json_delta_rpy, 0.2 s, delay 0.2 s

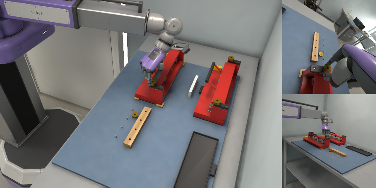R 709 97 128, 1 1 -100, -41 -91 -1, 2, tips 13 31 121, 16 64 122, 7 32 70, -8 29 64, -17 31 56. Base. Camera 1026 -629 820, -33 64 -69, 89 46 0

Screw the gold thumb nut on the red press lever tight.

{"arm": {"position": {"x": 0.0, "y": -0.1, "z": -0.5}, "rotation": {"roll": 0.2, "pitch": 0.0, "yaw": 0.2}, "grip": 0.00, "thumb": {"thumb_x": -0.8, "thumb_y": -12.2, "thumb_z": 8.2}, "index": {"index_x": -2.8, "index_y": 13.1, "index_z": 7.0}}}
